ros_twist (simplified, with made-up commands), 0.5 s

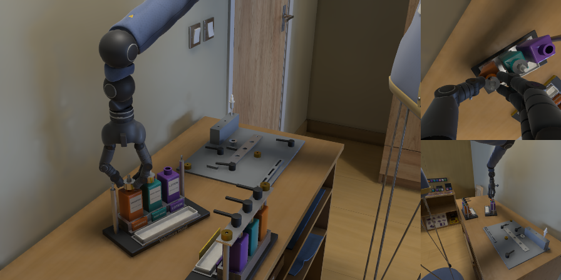R 863 -86 165, -1 -1 -100, -99 -11 2, 21, tips 0 -22 177, 15 21 178, -15 22 178. Base. Camera 705 1090 841, -5 -90 -43, -100 5 1

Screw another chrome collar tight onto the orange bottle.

twist: {linear: {x: -0.002, y: -0.006, z: -0.002}, angular: {x: -0.01, y: 0.01, z: -1.48}}
gripper: {position: 0.006}
thumb: {thumb_x: 0.000, thumb_y: -0.002, thumb_z: 0.001}
index: {index_x: 0.000, index_y: 0.003, index_z: -0.001}
middle: {middle_x: 0.000, middle_y: 0.000, middle_z: 0.000}
cmd_vel: {linear: {x: 0.000, y: 0.000}, angular: {z: 0.000}}
